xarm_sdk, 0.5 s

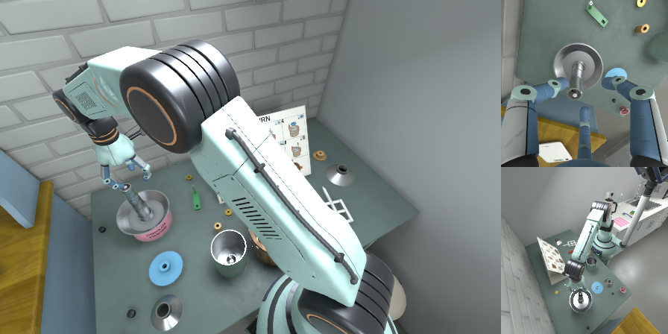R 560 191 286, -1 1 -100, -96 26 2, 59, tips 0 -37 146, 33 19 147, -32 19 146. Base. Camera 29 163 804, 50 -40 -77, -62 -79 0
arm.set_servo_cartesian([560.0, 191.0, 286.0, 179.1, 0.3, -105.2])
arm.set_gripper_position(354)
arm.move_thumb(0.0, -37.3, 146.3)
arm.move_index(32.5, 19.3, 146.7)
arm.move_middle(-32.3, 19.3, 146.4)
base.move(0.0, 0.0, 0.0)

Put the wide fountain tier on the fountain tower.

arm.set_servo_cartesian([514.1, 76.5, 261.4, 178.7, -0.2, -115.2])
arm.set_gripper_position(358)
arm.move_thumb(0.0, -38.1, 146.1)
arm.move_index(32.7, 19.2, 146.9)
arm.move_middle(-32.9, 19.3, 146.2)
base.move(0.0, 0.2, 0.0)
